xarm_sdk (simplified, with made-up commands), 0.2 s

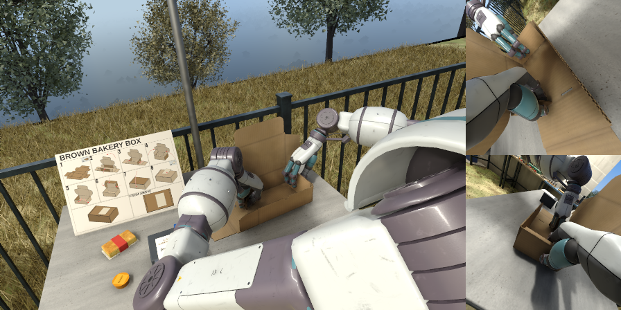R 739 -113 42, 0 11 -99, -3 99 11, 11, tips 23 66 150, 30 96 155, 6 97 154. L 750 131 20, 25 22 -94, -13 97 20, 13, tips 21 -50 153, 31 -65 146, 3 -101 148. Base. Camera -52 454 722, 82 -30 -49, -40 -91 -10
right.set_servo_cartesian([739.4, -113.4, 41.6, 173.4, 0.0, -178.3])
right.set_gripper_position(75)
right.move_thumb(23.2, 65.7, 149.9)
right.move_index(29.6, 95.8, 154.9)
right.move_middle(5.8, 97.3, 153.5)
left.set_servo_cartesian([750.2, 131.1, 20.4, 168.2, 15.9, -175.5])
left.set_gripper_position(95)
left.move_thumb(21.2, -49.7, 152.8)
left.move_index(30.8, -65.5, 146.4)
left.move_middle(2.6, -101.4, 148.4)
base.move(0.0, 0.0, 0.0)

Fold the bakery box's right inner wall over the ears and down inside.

right.set_servo_cartesian([742.2, -111.3, 38.8, 170.3, 0.0, -178.3])
right.set_gripper_position(0)
right.move_thumb(25.3, 87.9, 138.2)
right.move_index(29.9, 81.3, 152.4)
right.move_middle(5.8, 95.9, 152.8)
left.set_servo_cartesian([748.8, 134.1, -4.5, 167.6, 14.3, -176.1])
left.set_gripper_position(0)
left.move_thumb(30.3, -65.0, 147.8)
left.move_index(29.5, -51.0, 138.5)
left.move_middle(2.7, -113.1, 151.1)
base.move(0.0, 0.1, 0.0)
